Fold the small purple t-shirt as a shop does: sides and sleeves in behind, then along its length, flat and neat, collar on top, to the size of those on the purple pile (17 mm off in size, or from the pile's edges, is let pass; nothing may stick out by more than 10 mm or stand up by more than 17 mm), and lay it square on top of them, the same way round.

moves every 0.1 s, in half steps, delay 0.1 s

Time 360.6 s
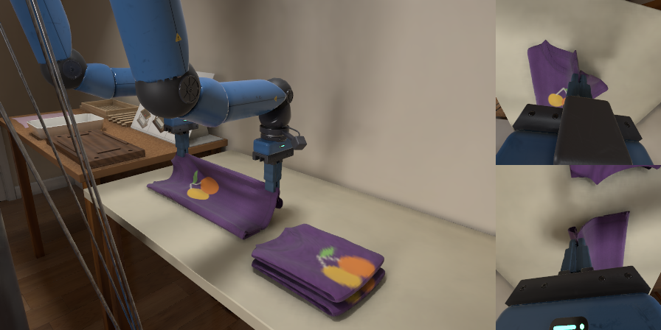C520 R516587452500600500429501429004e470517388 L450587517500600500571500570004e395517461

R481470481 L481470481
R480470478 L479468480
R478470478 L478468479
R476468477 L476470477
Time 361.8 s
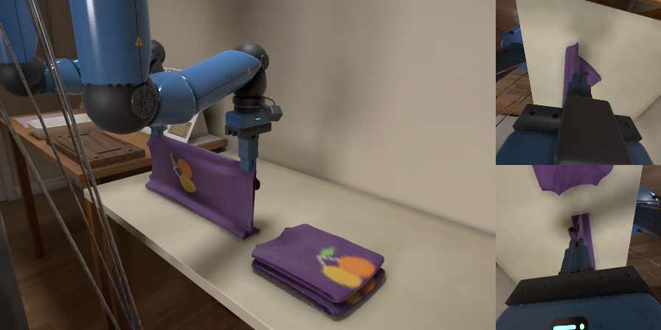C520 R501568436500600500429501429004e458519371 L434568502500600500571500571004e380519446

R476488477 L476488477
R478490479 L478490479
R479492480 L479492480
R483494481 L483494483
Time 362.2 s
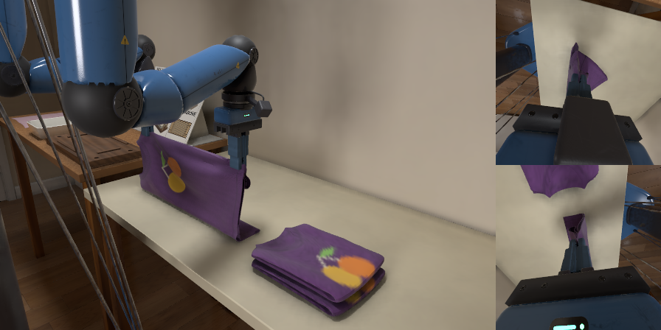C520 R496566432500600500429501429004e454518365 L430566497500600500571500571004e375518441

R489496488 L489496490
hold
hold
hold
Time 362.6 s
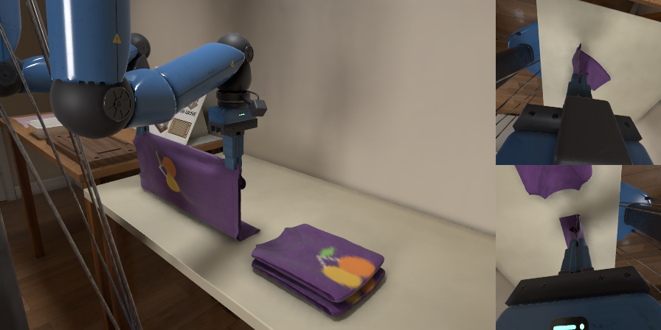C520 R494565429500600500429500429004e452518362 L427565495500600500571500571004e372518438

hold
hold
hold
hold
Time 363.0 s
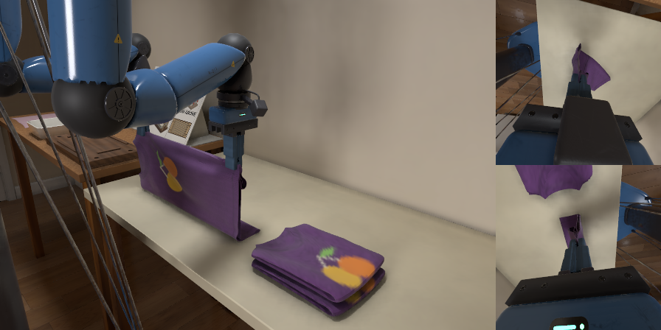C520 R494565429500600500429500429004e452518362 L427565495500600500571500571004e372518438

hold
hold
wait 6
R491502490499500504500 L489500490497500503500
R479502480496500505500 L479502480494500504500
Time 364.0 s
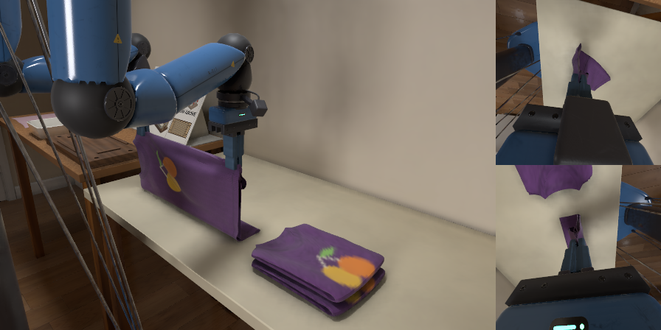C520 R494565429500600500429500429004e452518362 L427565495500600500571500571004e372518438

R478504479494500506500 L478504478494500504500
R479504480494500506500 L481504481495500507500
R484504484494500504500 L484506484495500507500
R488506487494500504500 L488506487494500504500
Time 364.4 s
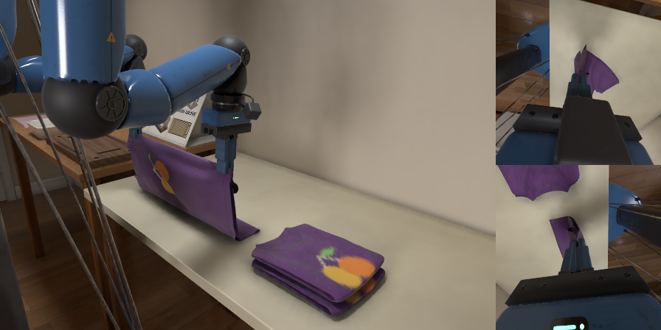C520 R489566425496600496429495429004e451517359 L423566491496600496571505570004e370517436

R491508490496500505500 L489508490494500504500
R493508491497500503500 L490508492
R492508493497500503500 L494508494497500503500
R494508494497500503500 L496508494
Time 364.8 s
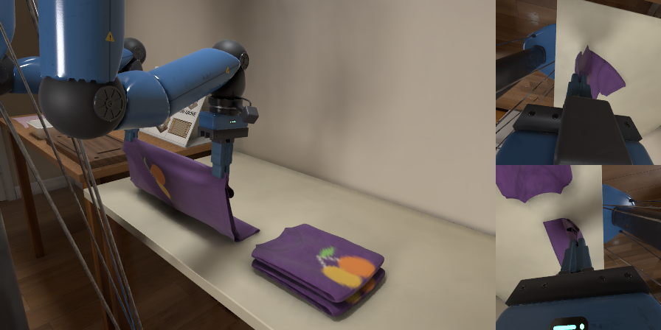C520 R487567422493599493430490430004e450517358 L420568488493599492571510570004e369517435

R497506497 L497504497499500502500
R500502500
hold
hold
hold
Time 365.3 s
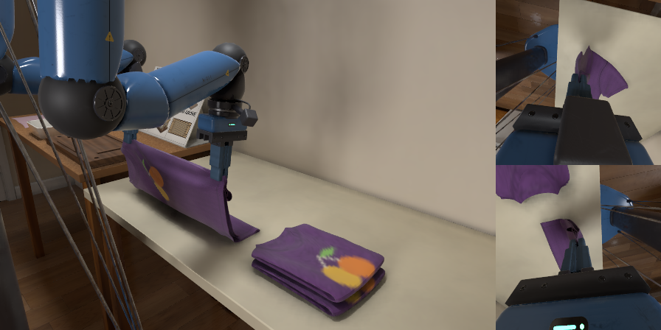C520 R486569422492599492430488430004e450517358 L420569487492599492570512570004e369517435

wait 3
R509500510 L509500510
R517500517 L519500519
R521500520 L522502522
R522502522 L521502520497500501500
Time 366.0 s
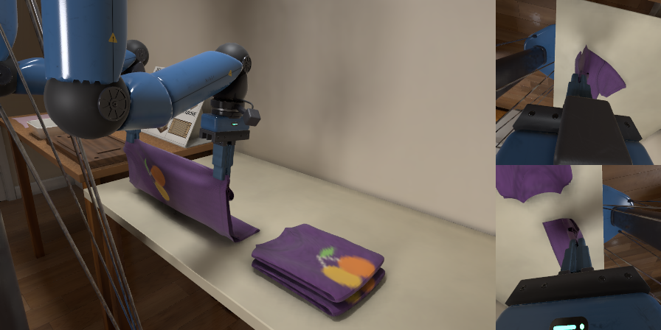C520 R488569424492599492430488430004e452518361 L422569490492599492570512570004e372517437

R522502521499500502500 L521502520
R521500520 L521502520
R521502520 L521502520
R521504520497500501500 L521502520499500502500
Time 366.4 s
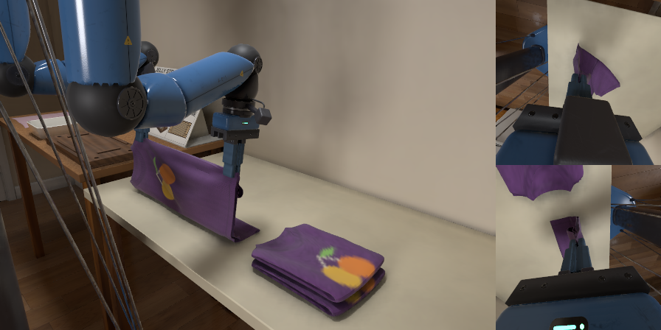C520 R493569429491599492430487430004e455518367 L427569494491599490570513570004e377518442

R521504520 L521504520
R521506520 L520506522
R521508520 L520508522499500502500
R521508520497500501500 L521510520497500501500
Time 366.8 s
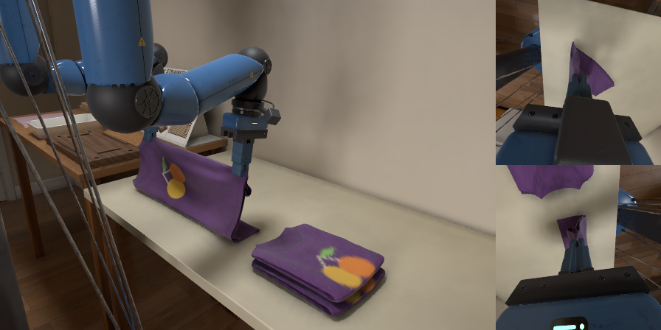C520 R498570433490599490430486430004e459519373 L431570499490599490570514570004e381519448

R519512519 L519512517
R519516519499500502500 L519514519499500502500
R519518517499500502500 L519518519499500502500
R519522517 L519522517
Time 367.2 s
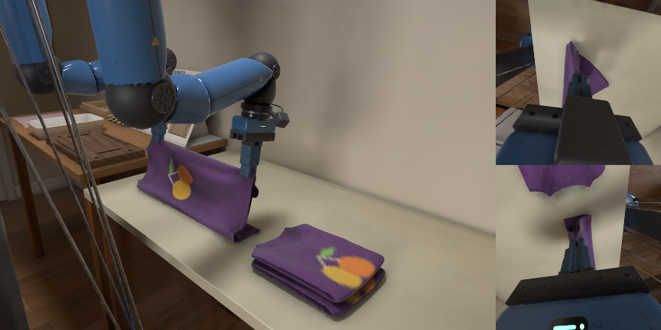C520 R502573438489599489430484430004e463518378 L436573503489599489570516570004e386518453

R519526519497500501500 L517526517497500501500
R516526516 L516526516
R509514510 L509514510
L503504503
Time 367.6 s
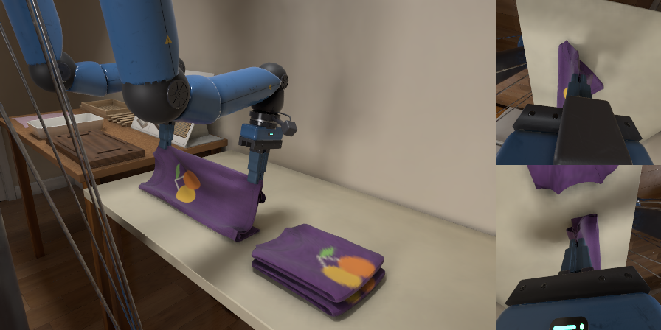C520 R506579441487598487430482430004e467518384 L440579507488598487570518569004e391518458

hold
hold
hold
hold
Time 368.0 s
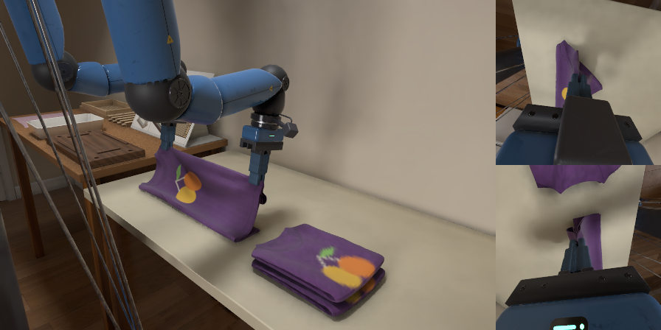C520 R506579442488598488430483430004e467518384 L440580508488598487570517569004e391518458

hold
R496488494 L496486494
R489474490 L489472490
R486470487503500499500 L486470487503500499500
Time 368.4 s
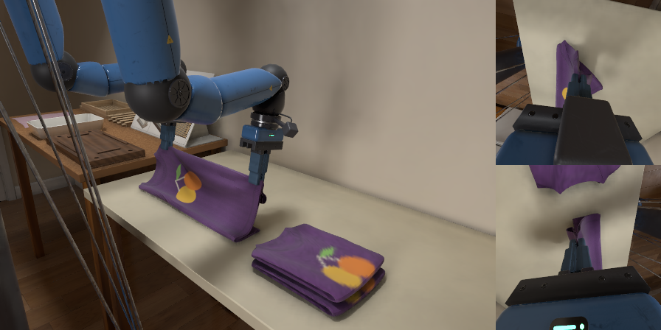C520 R506579442488598488430483430004e467518384 L440579508488598487570518569004e391518457

R484472484 L484474484
R484476484501500498500 L484476484503500499500
R484478484501500498500 L484478486
R484480484503500497500 L484480486501500496500
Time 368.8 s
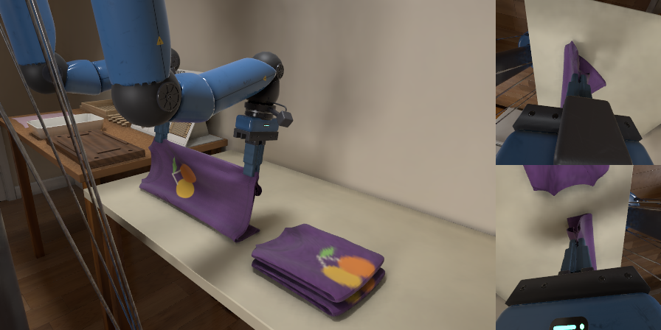C520 R503572438489599489430485430004e464518379 L436572504489599489570515570004e387518453

R483480483503500497500 L481480483503500497500
R479482480503500497500 L479482480503500497500
R478484478504500495500 L478484478503500497500
R478490478 L478490478503500497500
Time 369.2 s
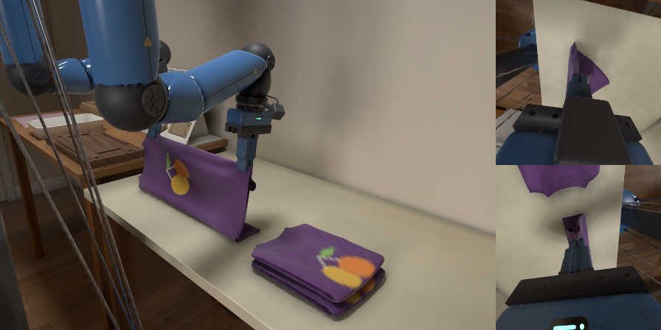C520 R499568434491599492430488430004e459519373 L433568500492599491570512570004e382519448

R478496478 L478496478
R476500477 L476498477
R476500477 L474500476
R476500477 L476502477
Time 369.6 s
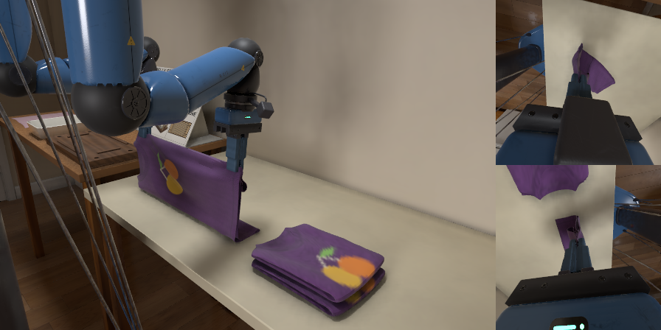C520 R494567429493600493430490430004e455518367 L427567495493600493571510570004e376518442

R476502477 L478502478
R479504480 L478502478
R483504481 L481504481499500502500
R484508484499500502500 L484508486
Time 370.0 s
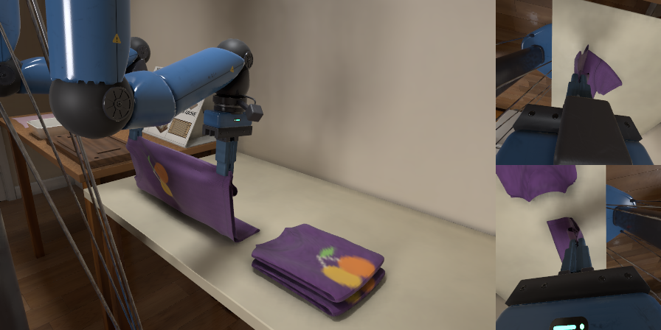C520 R489567424493600493430490430004e452518361 L422567490493600493571510570004e371517437

R488510487499500504500 L487510489497500503500
R492508493 L494508494
R498504499
R506508506497500501500 L506510506
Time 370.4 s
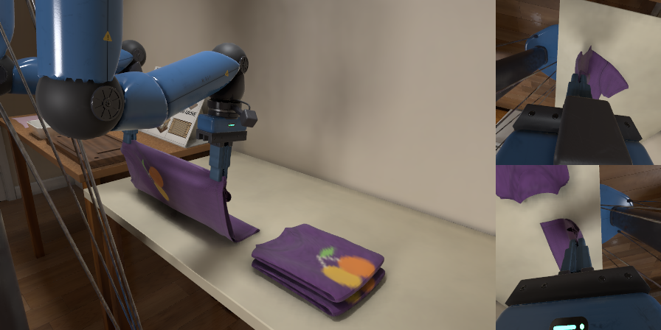C520 R486569422491599492430489430004e450517358 L420569487492599491570512570004e369517435

R512518513497500503500 L512518513497500501500
R517522517497500503500 L517522519497500503500
R521522520 L521522520497500503500
R522524522497500501500 L522524521497500503500
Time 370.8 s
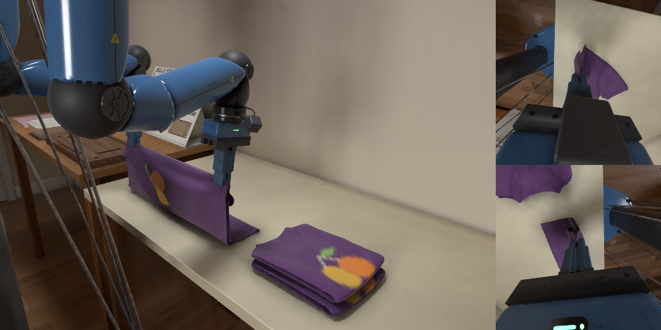C520 R488572424490599490430486430004e452518362 L422572490490599490570514570004e372518438

R524524523497500503500 L524524523
R526526524 L526526524499500502500
R526524524497502501500 L524524523497500503500
R516514514 L514514515
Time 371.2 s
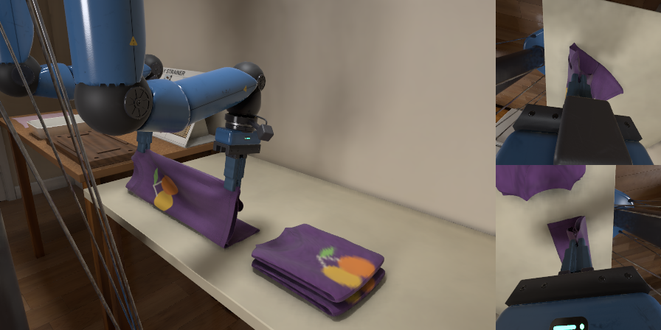C520 R493577429488599489430483430004e457519369 L427577494489599488570516570004e378519445

R504504506500500500500
hold
hold
R499498497
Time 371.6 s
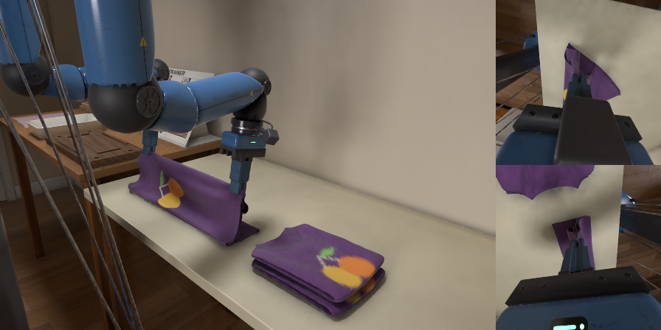C520 R496580431487598488430482431004e459519372 L429580497487598487570518569004e381519447

hold
hold
hold
hold
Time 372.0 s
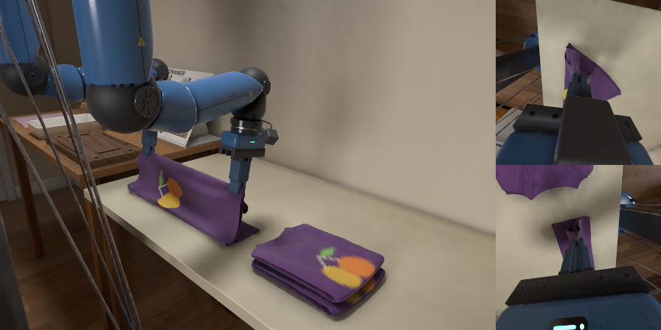C520 R496580431488598488430483431004e458519372 L429580497487598487570518569004e381519447

hold
hold
hold
hold
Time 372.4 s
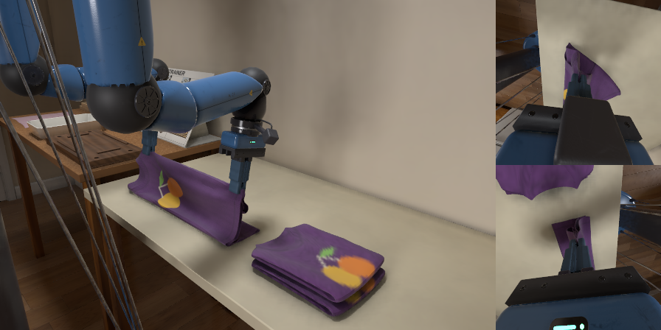C520 R496580431487598488430483431004e458519372 L429580497487598487570518569004e381519447

R511502510 L511502510
R521504520 L521504520
R522506522499500502500 L524506523
R522508522 L522508522499500502500
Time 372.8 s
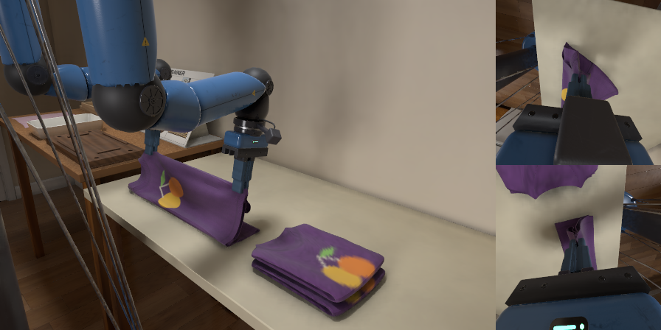C520 R497580433488598488430483431004e460519375 L431580498487598487570518569004e383519449

R522508521497500501500 L522508521
R521508520 L521508520
R519510519499500502500 L519510519497500501500
R519512517499500502500 L519512519
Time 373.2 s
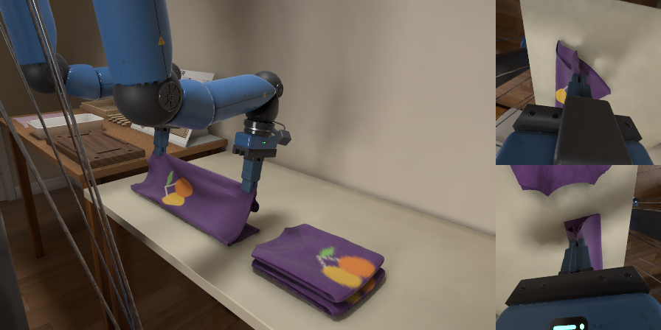C520 R503582438486598486430481431004e465518381 L436583504486598486570519569004e388518455

R519516517497500501500 L519516519499500502500
R517520517497500501500 L517520517499500504500
R517520517497500503500 L517520517497500503500
R517520517 L517520517497500501500
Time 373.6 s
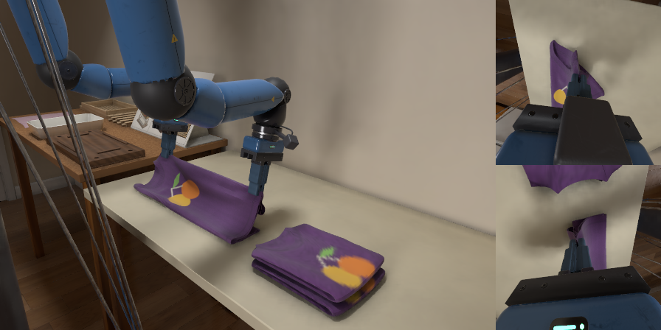C520 R507586442485598485431478431004e469517387 L440587508484598485569522569004e394517460

R517520517497500501500 L516520516497500501500
R517520517497500503500 L516518516497500503500
R517516517 L517516517
R517514519499500502500 L519516519499500502500
